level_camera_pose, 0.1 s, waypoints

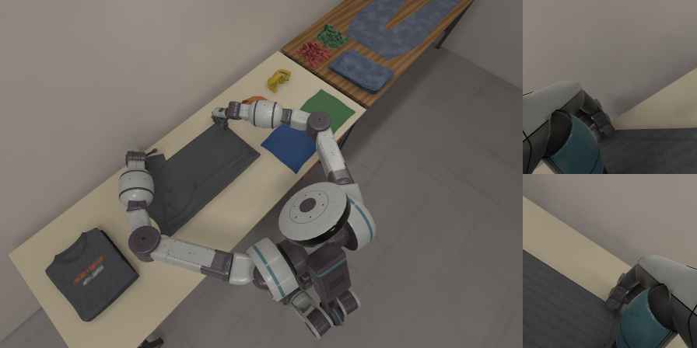R -218 1356 977, -3 100 2, -72 -3 69, 51, tips 22 22 153, 30 94 154, 6 94 154. L -651 1356 705, -2 100 2, 73 3 -68, 54, tips 21 -21 153, 30 -95 155, 6 -95 155. Base. Camera 2178, 2 90 43, 100 -2 0
R445839494497600502428497569051t500500500i500500500m500500500 L337839426498600502573503432054t500500500i500500500m500500500 B500500500

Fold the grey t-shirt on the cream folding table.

R445840494498600502428497569049t500502500i500499500m500499500 L337840426497600502573503432050t501498500i500503500m500502500
